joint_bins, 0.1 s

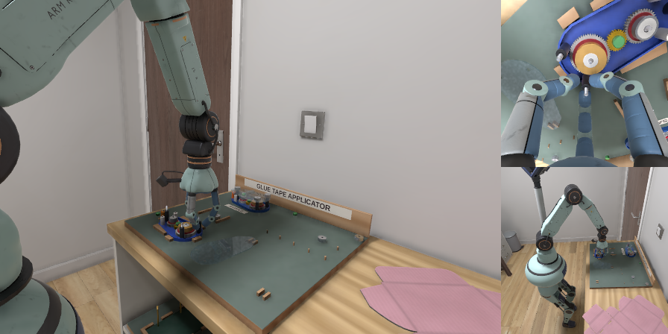R joints -15 30 118 -3 27 -10, 403 116 53, -1 0 -100, 88 47 -1, 15, tips 0 -16 146, 14 8 147, -13 8 147. Torso joints 303. Base. Camera 15 -418 357, 72 66 -23, 68 -73 4

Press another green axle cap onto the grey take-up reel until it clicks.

128 124 128 128 132 128 28 128 128 128 128 128 128 128 128 128 128 128 128 128
